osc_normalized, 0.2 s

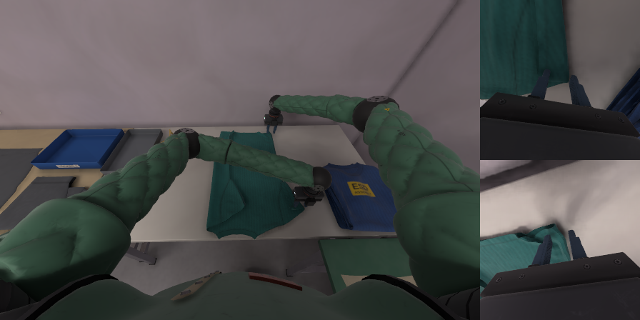R 994 -211 32, 0 2 -100, 2 -100 -2, 33. L 470 -282 33, 0 1 -100, 2 -100 -1, 39. Base. Head 0 49. Camera 145 -4 724, 65 0 -76, 0 -100 0

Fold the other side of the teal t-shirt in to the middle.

[0.024, 0.008, -0.055, 0.042, 0.000, 0.000, 0.40, 0.021, 0.011, -0.056, 0.042, 0.000, 0.000, 0.29, 0.000, 0.000, 0.000, 0.000, 0.000]
